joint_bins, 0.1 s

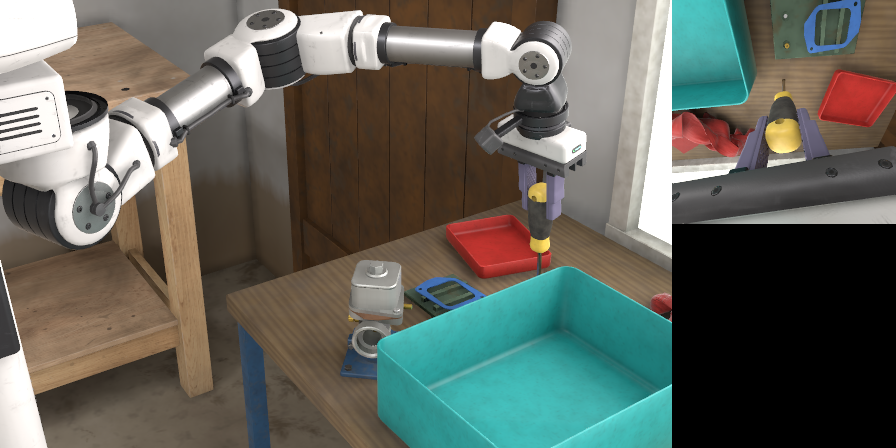R joints -23 104 91 78 83 89 115, 836 -164 184, 14 4 -99, -17 98 1, 31. Torso joints 614. Base. Camera 25 -997 758, 44 76 -47, 86 -52 -3

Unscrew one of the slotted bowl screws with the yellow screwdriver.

128 131 125 127 126 131 129 0 128 128 128 128
